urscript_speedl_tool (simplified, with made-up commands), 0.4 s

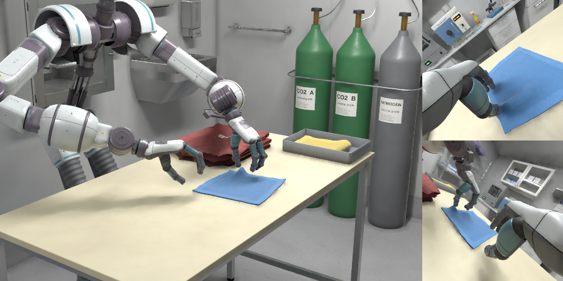R -70 686 1874, 56 83 2, 83 -56 2, 50, tips 21 23 153, 30 93 154, 6 93 154. L 126 713 2043, 2 100 -1, -78 2 63, 48, tips 21 -24 153, 30 -92 155, 6 -93 154. Base. Camera 764, 0 29 96, 100 0 0

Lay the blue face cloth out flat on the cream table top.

right: speedl(in_tool([-0.053, 0.049, -0.009, 0.41, -0.10, 0.21]), a=5)
right: rq_move(148)
right: set_thumb([0.000, 0.000, 0.000])
right: set_index([0.000, 0.000, 0.000])
right: set_middle([0.000, 0.000, 0.000])
left: speedl(in_tool([-0.015, 0.012, -0.011, -0.02, 0.00, -0.03]), a=5)
left: rq_move(158)
left: set_thumb([0.000, -0.008, -0.002])
left: set_index([0.000, 0.004, 0.000])
left: set_middle([0.000, 0.002, 0.000])
set_base([0.000, 0.000, 0.000])
